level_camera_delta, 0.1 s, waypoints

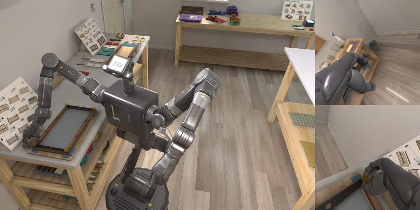R -731 1060 965, 1 100 -1, -93 0 -36, 16, tips 14 31 123, 24 63 124, 6 61 124, -10 40 59, -21 40 53. L 20 848 575, 0 100 0, 75 0 66, 46, tips 15 -16 124, 24 -77 125, 6 -77 125, -10 -40 66, -22 -39 60. Base. Camera 1119, 1 62 79, 100 -1 0

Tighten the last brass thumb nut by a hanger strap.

R499499500501601500485t503517495i498491498m499493498r500501498l500501498 L501500499501501500499t500500500i500501500m500499500r500500500l500500499 B500500500
